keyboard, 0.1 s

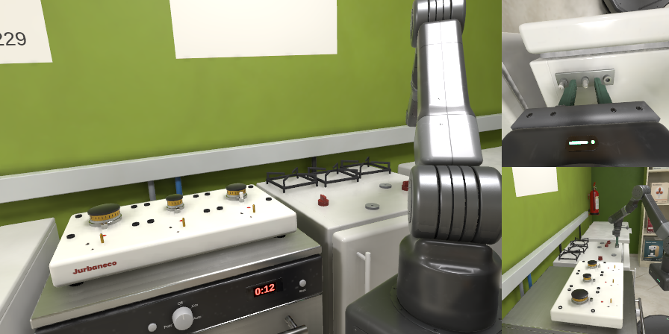R 574 333 1001, 0 100 0, -93 0 -36, 34. Base. Camera 1215, -1 23 97, 100 7 0

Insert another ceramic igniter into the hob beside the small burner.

> x34
